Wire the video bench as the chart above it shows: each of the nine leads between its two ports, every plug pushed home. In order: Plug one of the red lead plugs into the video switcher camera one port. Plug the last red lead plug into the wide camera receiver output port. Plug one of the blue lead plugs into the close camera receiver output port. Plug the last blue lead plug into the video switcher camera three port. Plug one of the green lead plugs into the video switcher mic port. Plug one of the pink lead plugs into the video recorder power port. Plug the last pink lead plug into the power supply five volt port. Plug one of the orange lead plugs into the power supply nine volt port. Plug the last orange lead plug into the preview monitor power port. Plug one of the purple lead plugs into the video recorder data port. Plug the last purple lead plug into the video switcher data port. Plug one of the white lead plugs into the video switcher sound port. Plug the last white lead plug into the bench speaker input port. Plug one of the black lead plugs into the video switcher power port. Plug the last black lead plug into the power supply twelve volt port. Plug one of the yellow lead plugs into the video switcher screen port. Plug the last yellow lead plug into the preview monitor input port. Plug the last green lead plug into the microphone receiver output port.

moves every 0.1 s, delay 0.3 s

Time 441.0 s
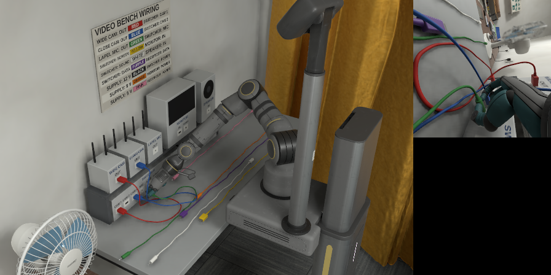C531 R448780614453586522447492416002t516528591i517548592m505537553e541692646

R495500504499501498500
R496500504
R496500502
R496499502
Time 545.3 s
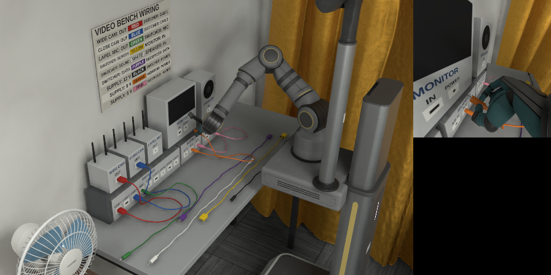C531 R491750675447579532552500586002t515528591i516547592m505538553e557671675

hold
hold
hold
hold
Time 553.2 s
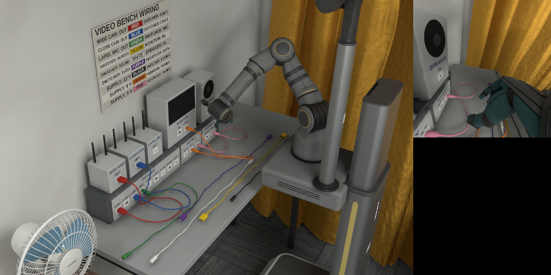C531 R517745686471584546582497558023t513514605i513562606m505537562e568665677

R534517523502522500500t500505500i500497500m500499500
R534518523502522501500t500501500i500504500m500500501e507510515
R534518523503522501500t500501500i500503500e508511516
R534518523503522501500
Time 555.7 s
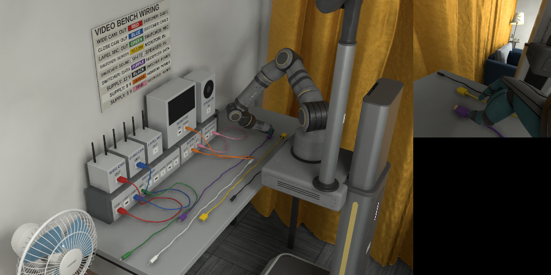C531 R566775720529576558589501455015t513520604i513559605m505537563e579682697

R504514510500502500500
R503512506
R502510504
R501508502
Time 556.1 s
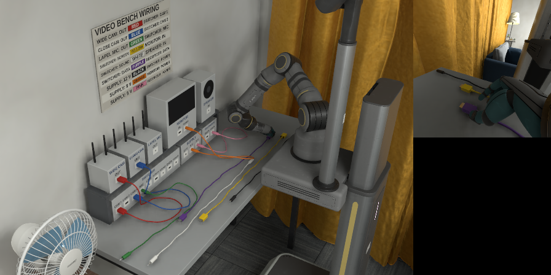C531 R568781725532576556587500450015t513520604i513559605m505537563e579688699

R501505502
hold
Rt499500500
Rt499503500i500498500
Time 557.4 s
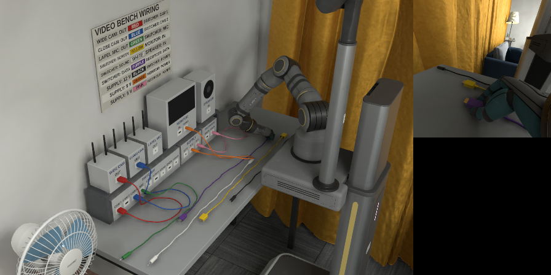C531 R570785727533576556586500450007t514526605i513554606m505537563e578691700

Rt500513495i502487495
Rm500500497
Rt500515495i502484494m500500497
R500499500t501522491i503477490
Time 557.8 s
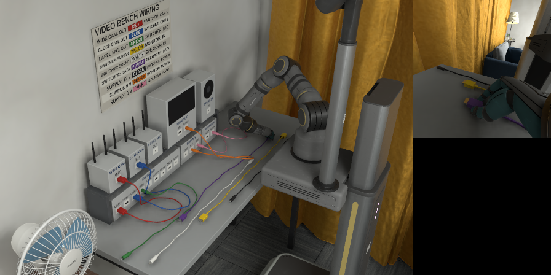C531 R570785727533576556586500450005t514527605i513553606m505537561e578691700

R500497501t502523490i504476489m500500497
R501492502t502520492i503479491
R502488505500499500500t502513496i500486495m500500498
R506486514500498500500t502511497i502489496m500500498
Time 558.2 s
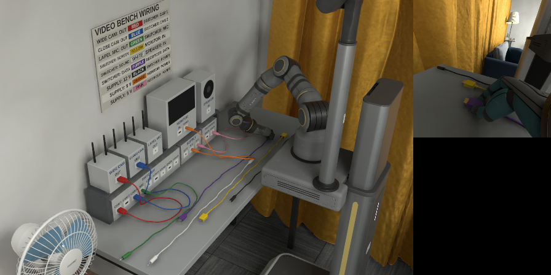C531 R570785727533576556586500450004t513528604i515552605m505537558e578691700

R510486525500497500500m500500498
R515487539500495500500m500500498e515494502
R520489549500493500500m500501498e517498504
R523491556500492500500
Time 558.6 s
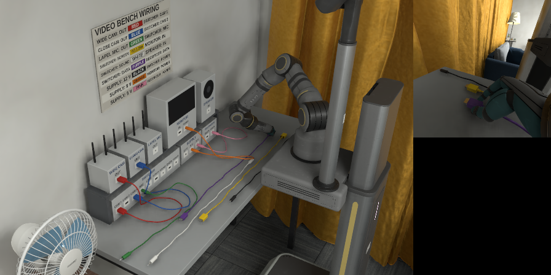C531 R571782730532576556587500451005t514527605i514552605m506537555e579689699

R524492558500492500500t501514495i501487495
R524492560500492500500t502517494i502484494
R524492559500492500500t502519493i502482493
R520492555501490500500t502521492i503480492
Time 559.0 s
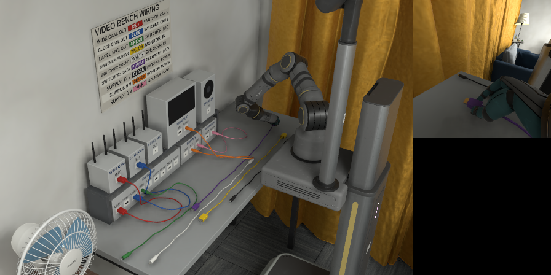C531 R578778747527577558591500458005t514527605i514552605m506538553e585687700

R515492548501488500500t503523491i504478491
R505491534501486500500t503524490i505477490
R496491521500483500500
R486490508500480500500
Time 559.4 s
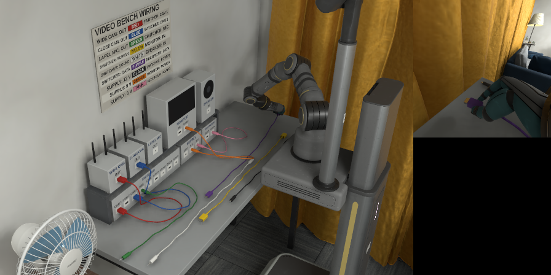C531 R585775768521577560594500467004t514528604i513552605m506538552e588690702

R479490499500478500500t501517494i503483494
R476490494501477501500t500511497i502489497
R474489492500477501500e505479491
R475489492500477500500i502488496
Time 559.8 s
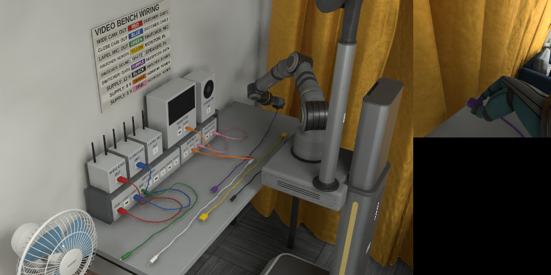C531 R583772775508577564599500487004t514528604i513552605m506538552e590688701

R475489493500477500500t501511496
R474490492500477500500
R474490491500478500500
R472490486500479500500
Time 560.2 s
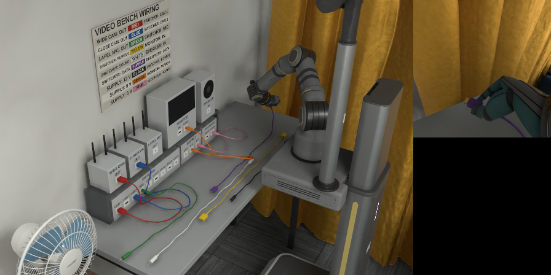C531 R574768772490577564599500515005t514528605i513552606m506538552e592680698

R470490480500481500500
R466490471500483501500
R463490463500485500500t501513496i502488496e496484487
R460490457500486500500t501512496i502489496
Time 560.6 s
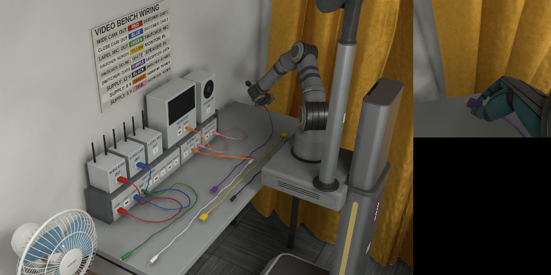C531 R564765769474576559591500541005t514527604i513552605m506538552e592673694

R460492453500487500500t501514495i502486495
R462494450499488500500t501512496i502488496
R464497448499488500500t501514496i502486496
R465499447500488500500t501512496i502488496e488493490
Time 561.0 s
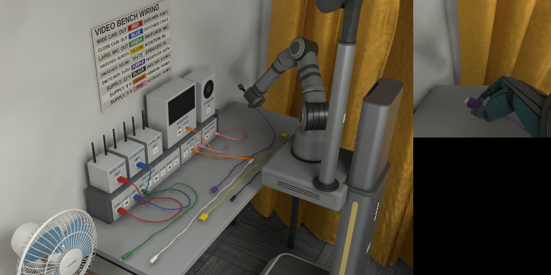C531 R550761755463576553582500557005t514528604i513552605m506538552e590668690

R466502447500487500500e487497493
R466506447500487500500t501511497i502488496e484502497
R466511449499488500500e480506500
R466517450499488500500e475513504
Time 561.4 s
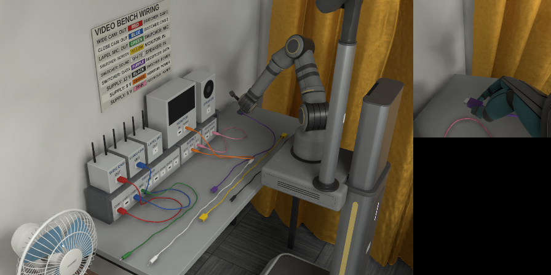C531 R537760737456576547573500569005t514528604i513552606m506538552e586664685

R466521453499489500500t501512496i502489496e472519507
R468524461500490500500
R471525471500492500500
R474524484500494500500
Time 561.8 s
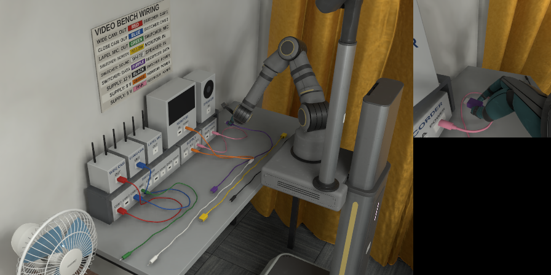C531 R525765718449577539561500579005t514527605i513552605m506538552e579665685

R477521495
R481516504
R485512507t501512496i502487496
R490507506t501511497i502488497
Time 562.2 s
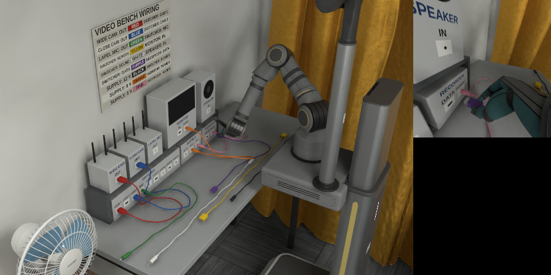C531 R515773708446577535554500584005t514528604i513552605m506538552e569674687

R494503504
hold
Ri501488496
hold
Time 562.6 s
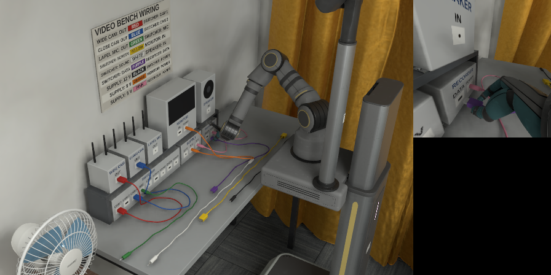C531 R510777710446577534554500584005t514528605i513552606m506538552e565680688

hold
R499499501
R497499502499501499500
R496499503
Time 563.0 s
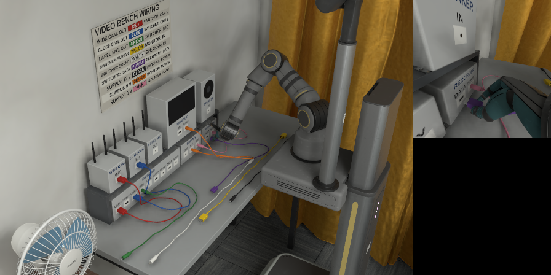C531 R509777710446577534554500584005t514527605i513552606m506538552e564680688

R495500503499501499500
R495500504
R496499504
R497499503
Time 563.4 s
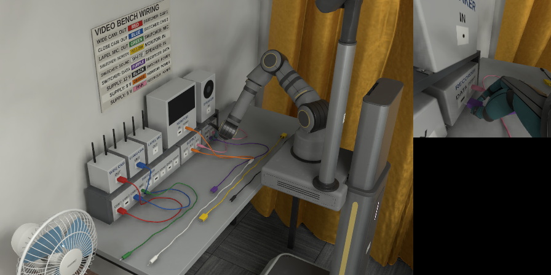C531 R508777711447577534554500584005t514527605i513552606m506538552e564680688

R497499503
hold
Rt501513496i502487496
Rt502515495i503485495
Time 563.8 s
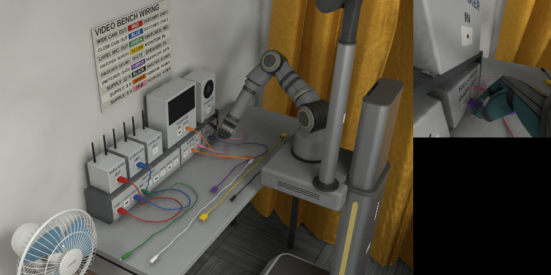C531 R507777712447578534555500584005t514527605i513552606m506538552e564680688

Rt502518493i503483493
Rt503520493i504480492
Rt503522491i504477490
R497500500500501500500t504529486i502470483
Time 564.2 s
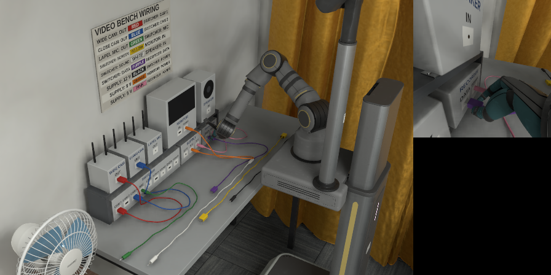C531 R507777712447578534555500584005t513528605i513552606m506538552e564681688

R496500500500502500500t505529485i499469482
R496500500500503500500i504469483
R495500501500504500500t507530485i505470484
R494500501500505500500
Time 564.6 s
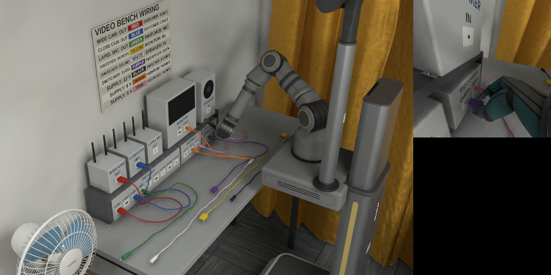C531 R506777713448578535555500583003t511529604i515552606m506538552e564681688

R493500501500505500500
R493500502
R492500503500502500500
R493500504t508530485
